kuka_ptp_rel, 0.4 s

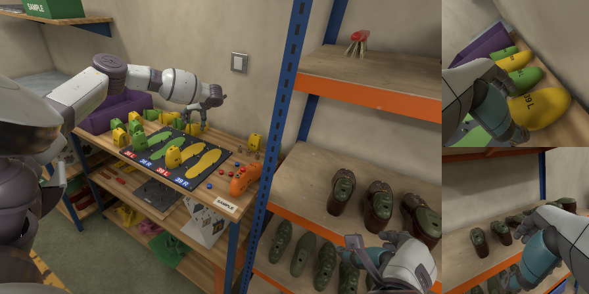R joints 72 79 -36 131 -132 49 -86, 689 -281 1082, 39 58 -72, 90 -38 19, 79, tips 21 8 153, 30 108 155, 6 108 154. L joints 135 54 -126 72 72 -99 130, 762 656 907, -5 11 -99, 40 -91 -12, 81, tips 21 -8 153, 30 -108 155, 6 -109 154. Torso joints 391. Base. Camera 268 -335 1514, 47 68 -57, 84 -54 4

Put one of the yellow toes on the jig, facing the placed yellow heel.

R: PTP_REL {A1 0.04, A2 -0.18, A3 -0.04, A4 -0.03, A5 -0.06, A6 0.17, A7 -0.05}
R: GRIP(79.6)
L: PTP_REL {A1 -1.87, A2 -0.27, A3 0.44, A4 -0.71, A5 -0.28, A6 1.13, A7 0.50}
L: GRIP(79.2)
L: SET_thumb({thumb_x -0.6, thumb_y 3.3, thumb_z 0.0})
L: SET_index({index_x 0.0, index_y -1.9, index_z 0.0})
